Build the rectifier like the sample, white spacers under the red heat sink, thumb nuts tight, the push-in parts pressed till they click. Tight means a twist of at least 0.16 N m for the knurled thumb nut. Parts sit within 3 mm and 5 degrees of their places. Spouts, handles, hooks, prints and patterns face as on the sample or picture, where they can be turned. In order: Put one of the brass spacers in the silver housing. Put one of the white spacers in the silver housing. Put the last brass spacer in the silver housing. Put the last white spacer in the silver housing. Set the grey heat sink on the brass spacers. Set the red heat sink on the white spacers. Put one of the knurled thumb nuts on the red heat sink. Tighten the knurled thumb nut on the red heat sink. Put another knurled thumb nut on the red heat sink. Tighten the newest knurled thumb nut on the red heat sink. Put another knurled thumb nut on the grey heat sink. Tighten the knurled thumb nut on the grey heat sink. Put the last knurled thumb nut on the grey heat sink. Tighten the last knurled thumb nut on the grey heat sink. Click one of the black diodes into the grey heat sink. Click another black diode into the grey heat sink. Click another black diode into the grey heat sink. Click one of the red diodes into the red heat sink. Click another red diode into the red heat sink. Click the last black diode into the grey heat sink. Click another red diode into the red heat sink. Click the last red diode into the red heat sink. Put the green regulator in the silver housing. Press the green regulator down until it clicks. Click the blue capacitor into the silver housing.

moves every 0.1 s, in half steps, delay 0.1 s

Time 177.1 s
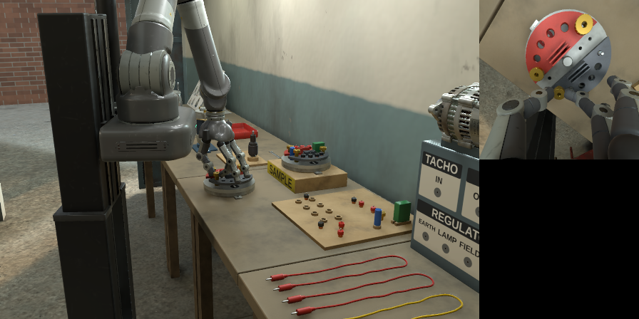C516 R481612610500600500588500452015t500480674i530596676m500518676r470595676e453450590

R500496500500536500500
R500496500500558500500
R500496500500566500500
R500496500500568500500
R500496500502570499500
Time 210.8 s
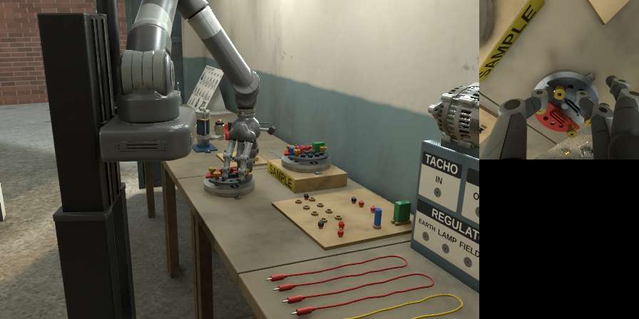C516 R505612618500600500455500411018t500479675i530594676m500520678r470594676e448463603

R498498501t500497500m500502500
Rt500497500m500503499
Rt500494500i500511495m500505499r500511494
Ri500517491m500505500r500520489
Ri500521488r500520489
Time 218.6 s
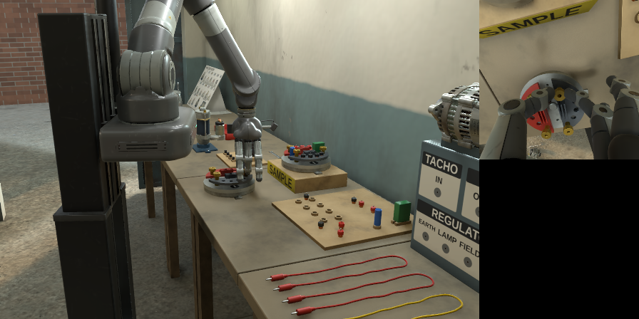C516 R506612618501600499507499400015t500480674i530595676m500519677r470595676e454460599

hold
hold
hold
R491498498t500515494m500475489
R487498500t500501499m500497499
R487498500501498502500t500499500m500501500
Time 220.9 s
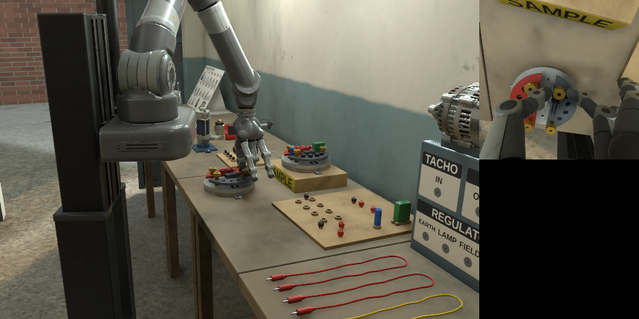C516 R505611618500600500546500411026t500474675i530613666m500524677r470613666e460457596

Ri500507494m500501501
Rr500504497
hold
hold
R498500499t500501500m500497499
Rt500507498i500497503m500487496r500497503
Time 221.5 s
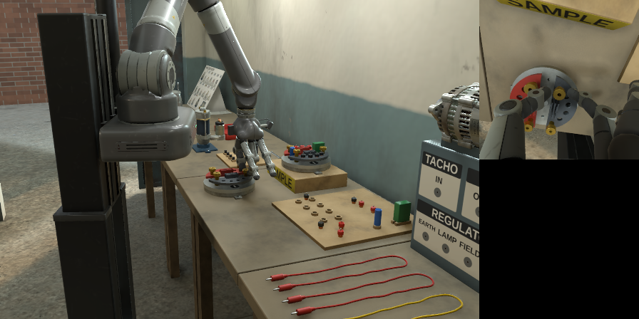C516 R505612618500600500546500411030t500473676i530624657m500526678r470624657e460457596

Rt500521492i500493506m500468486r500494505
Rt500534483m500451470r500493506
Rt500538478i500492506m500446460r500492506
Ri500492506r500492506
Rt500537479i500492506m500445461r500492506
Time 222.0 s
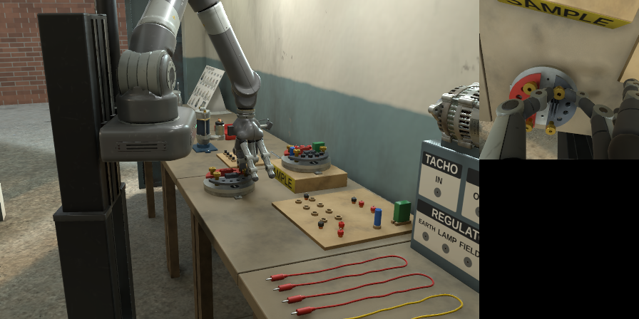C516 R505612618500600500546500411015t500480673i530617663m500518676r470617663e460457596

Ri500492505m500445460r500492505
Ri500492505r500492505
Ri500493504r500493504
R500498500500502500500i500493504r500492504
R500498500500518500500
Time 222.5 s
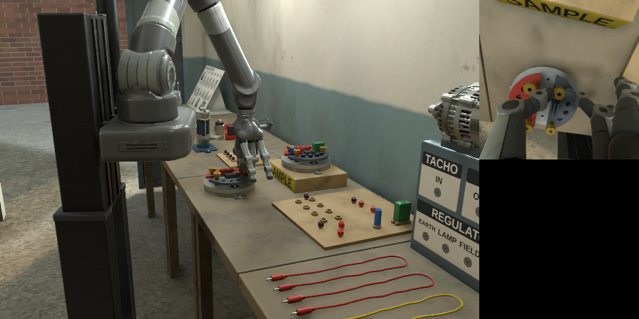C516 R505612618500600500546500411015t500480673i530605671m500518676r470606671e460458596

R500498500500532500500i500495503r500494503
R500498500502538499500i500496502r500494503
R500498500502542499500
R498498501500544500500
R500500500500500500500
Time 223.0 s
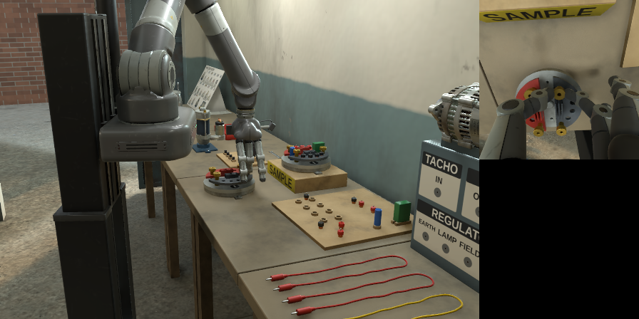C516 R505612618500600500515500401015t500480673i530598675m500518676r470596676e455459599

Ri500499500
hold
Ri500498500
hold
Rt500535481m500447463
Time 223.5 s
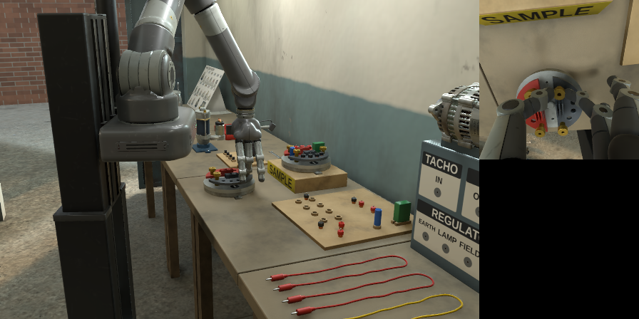C516 R505612618500600500520500402015t500480673i530596676m500518676r470595676e456459598

Rt500518492m500471486
Rt500499500i500501500m500499500
Rt500498500m500501500
Rt500498500m500502500
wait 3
Rm500499500
hold
hold
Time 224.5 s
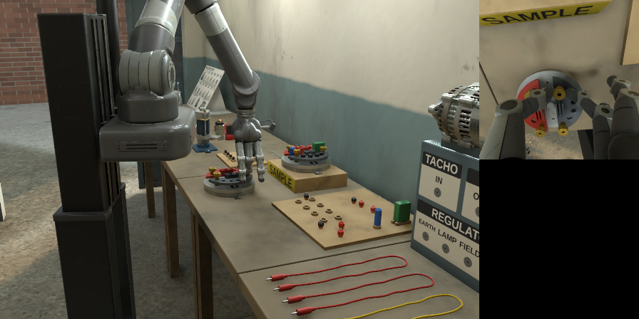C516 R505612618500600500519500402021t500477674i530596676m500521676r470595676e457459598

R500488500
R500472500m500498499
R499466498
R499468498t500499500i500507497m500501500r500507497
R500480500t500497501i500516491m500504501r500517491
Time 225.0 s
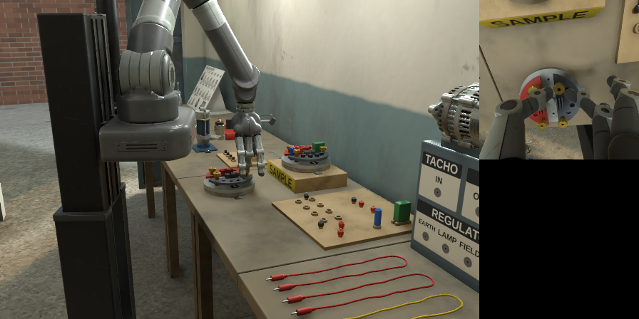C516 R505606618500600500519500402020t500477674i530597675m500520676r470596676e454455595

R502490501t500496502i500519489m500505502r500522486
R500496500t500496502i500516489r500519487
Ri500514490m500503501r500512491
Rt500498501i500509492r500508493
Ri500507494r500505496
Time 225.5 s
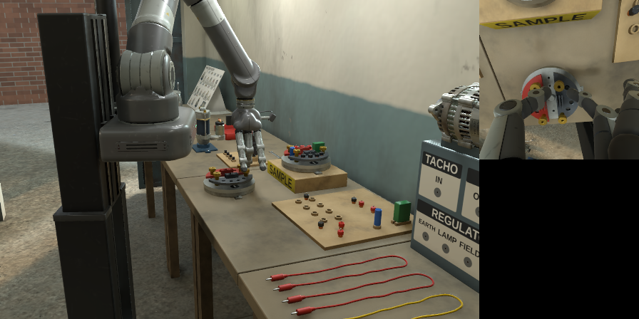C516 R505604618500600500519500402029t500473675i530620661m500525678r470620661e453454594

hold
Rt500495502m500505502
Rt500479506m500521505
Rt500460506m500544505
Rt500447500m500555499
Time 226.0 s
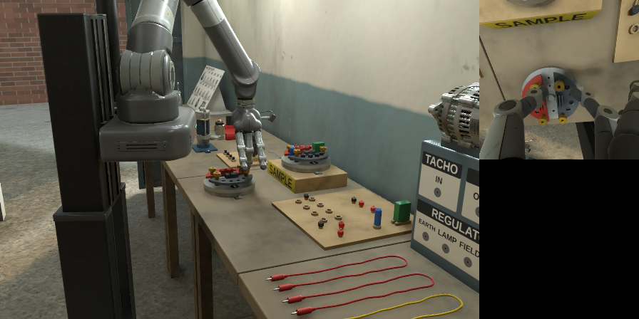C516 R505604618500600500519500402067t500456681i530624657m500546683r470624657e453454594

Rt500453495m500545495
hold
Rt500483495
hold
Rt500497499m500500499
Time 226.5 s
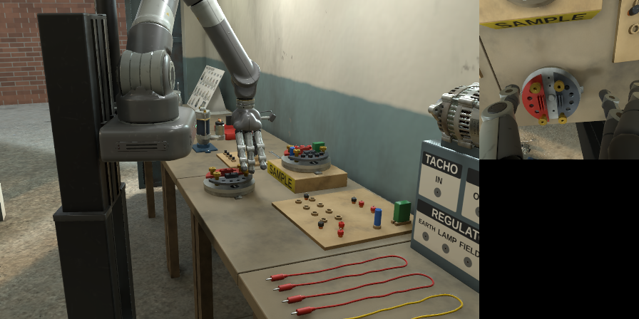C516 R505604618500600500519500402152t500409677i530624657m500590678r470624657e453454594

R507496496500494500500t500507499m500491500
R516490491500486500500t500511500m500488500
R528490483500478500500t500510499m500489500
R537492476500472500500t500509499m500489499
R542496473501466502500t500508499m500489499
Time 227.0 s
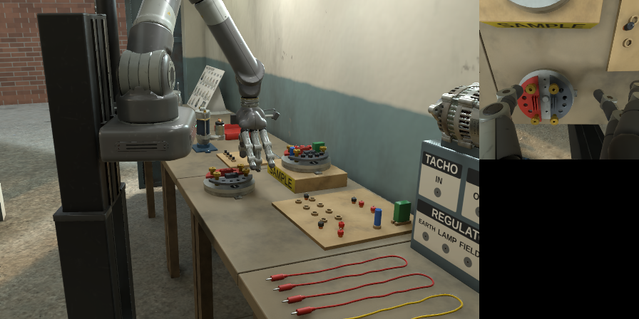C516 R509603615500600500532500405135t500419676i530624657m500577678r470624657e456453592

R544498472501464502500t500507500m500489500
R546500472498466501500t500506500m500488500
R544500472498466501500t500507500m500487500
R544500472500464500500t500508500m500488500
R544500472500464500500t500508500m500488500
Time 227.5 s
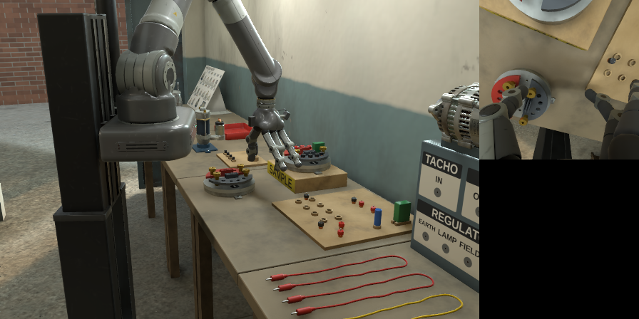C516 R522602608499600499562500422106t500430676i530624657m500559678r470624657e468452588

R544500472500466500500t500509499m500488497
R544500472500466500500t500509500m500488493
R546498472500464500500t500510500m500488488
R546498472498464501500t500510500m500487485
R544500472498466501500t500510500m500489489
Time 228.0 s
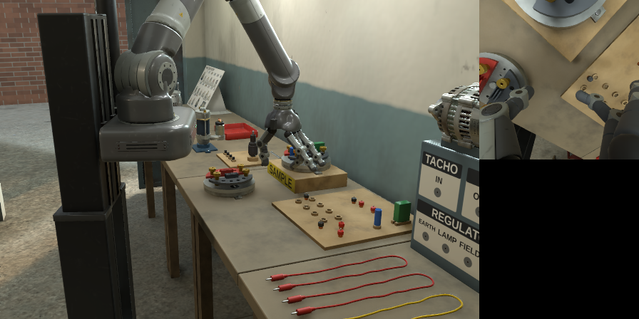C516 R534602600499600499586500448075t500441676i530624657m500539669r470624657e480452582

R543500475500466500500t500509498m500490494
R544500472500464500500t500512491m500491498
R544500472500464500500t500512487m500487499
R544500474500466500500t500512484
R544500472500466500500t500511489m500495500
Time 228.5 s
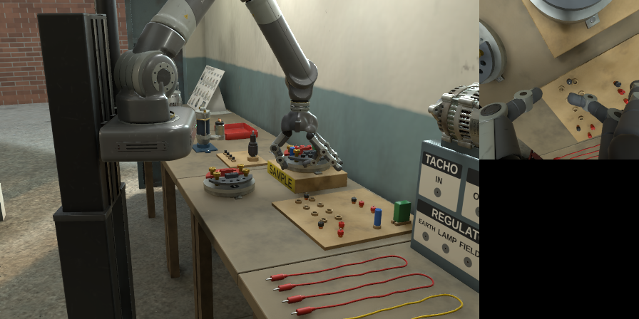C516 R547602592499600498598500481040t500459667i530624657m500522660r470624657e490454576

R544500472498464501500t500509494m500497500
R544500472498464501500t500507498
R544500472500466500500t500506500
R546498472499466498500t500505500
R544498472499464498500t500507500
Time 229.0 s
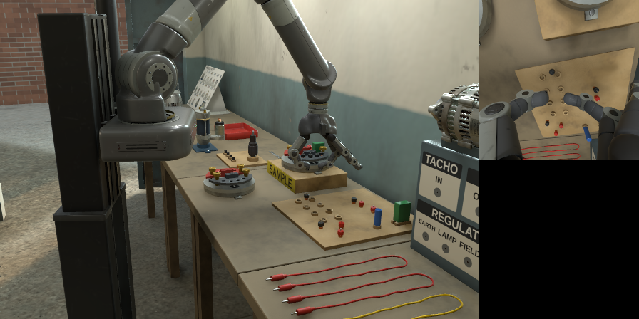C516 R561602584500600497598500519023t500472658i530624657m500518660r470624657e501456568

R542500473500464500500t500506500
R544500472500466500500t500505500
R544500472500466500500t500505500
R544500472499464498500t500501499i500499501m500497499
R544500472499464498500t500505497i500494505m500489495r500497503
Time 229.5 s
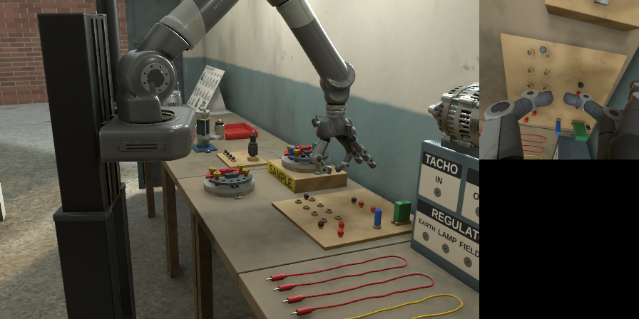C516 R572602577501600497587500549016t500478658i530624657m500518660r470624657e507459562

R544500472500466500500t500502499i500500501m500497499r500499500
R544500474500466500500t500506498i500495504m500493497r500497502e523514480
R544500472499464498500t500500502i500503497m500507503r500503497e521514479
R542500473499464498500m500506503r500503497
R544498472499466498500i500504497r500503497
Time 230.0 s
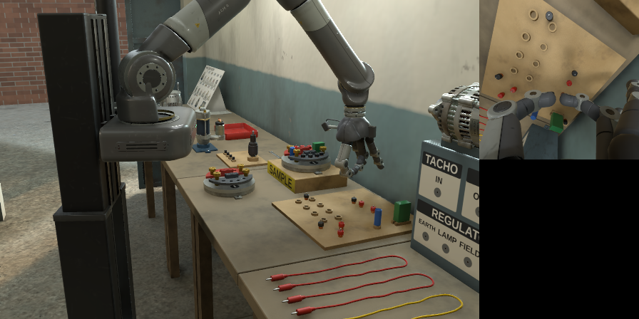C516 R584602569503600497565500576008t500482657i530622659m500513658r470619662e514462555

R546498472499466498500r500503497
R544500472500464500500r500506495
R544500472500464500500
R544500472499466498500r500508493
R544502472499466498500r500503497
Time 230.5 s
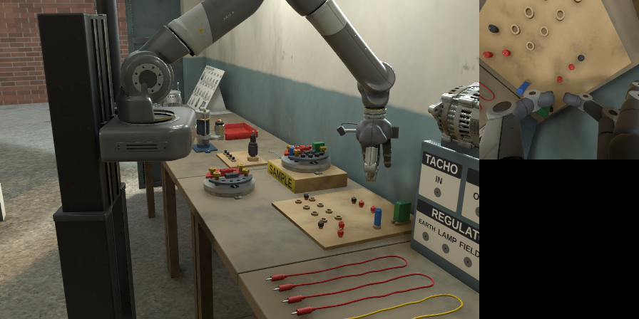C516 R597602562504600498535500594013t500480658i530625657m500517660r470623659e521467547

R544500472500464500500
R544500472500464500500
R544500472501464498500
R544502472501464498500
R544508472499466498500
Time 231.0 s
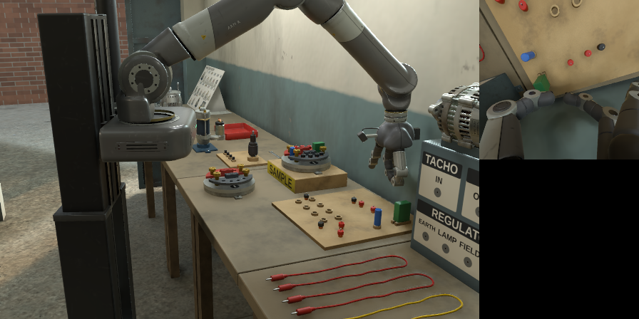C516 R609602554505600500500500600014t500480658i530625657m500517660r470624657e527474538

R544516472499466498500
R544528474500464500500
R544542472500464500500
R535552477501474498500
R520552490501486498500
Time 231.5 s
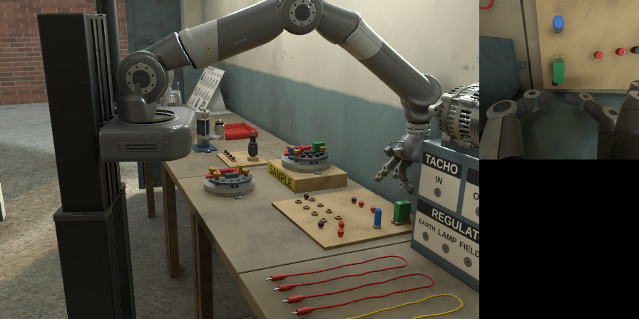C516 R621610546505600501467500594014t500480658i530625657m500517660r470624657e535487530

R507538496499494498500
R502520499
R500508500
hold
hold
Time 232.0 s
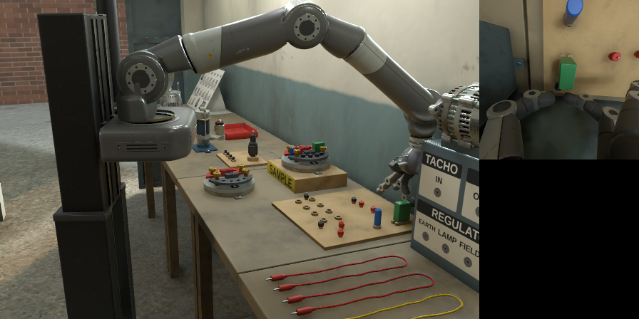C516 R623618545506600502463500593014t500480658i530625657m500517660r470624657e537495529

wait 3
R499498498
hold
hold
R498496501
R492480500
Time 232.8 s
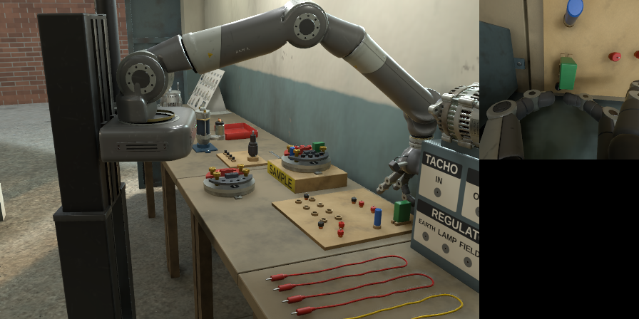C516 R623617545506600502463500593014t500480658i530625657m500517660r470624657e537495529

R482462497500502500500
R461454487500510500500
R439456477500520500500
R424470468500526500500
R421490465501530502500
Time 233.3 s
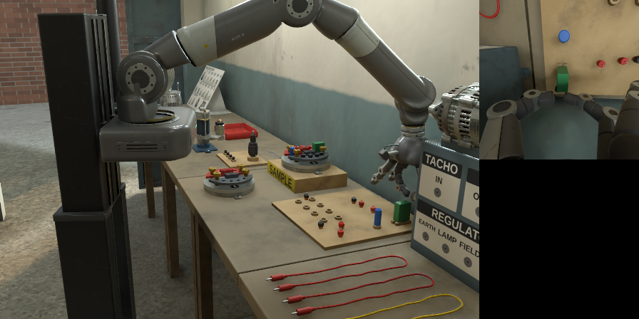C516 R614608543507600501470501595014t500480658i530625657m500517660r470624657e531480527

R435520463501530502500
R452544466501526502500
R475548480501516502500
R496540493501506502500
R502524499
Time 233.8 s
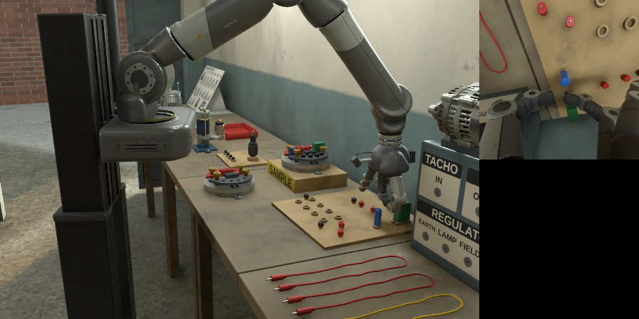C516 R599614534506600500494500600014t500480658i530625657m500517660r470624657e527473525

R500512500500500500500
hold
hold
hold
R496482501500496500500
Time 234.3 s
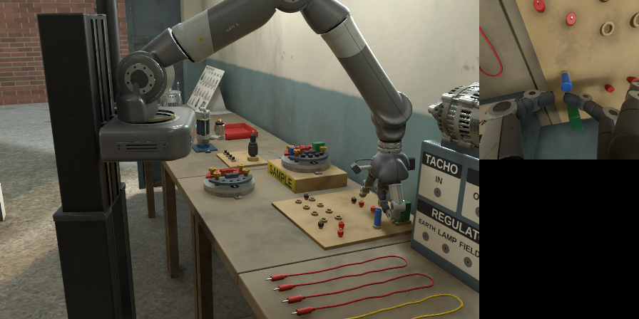C516 R599617534506600501495500600014t500480658i530625657m500517660r470624657e529476525

R490462503500490500500
R484460503500480500500e480468497
R484472501500472500500
R485482498500468500500
R486486496500466500500
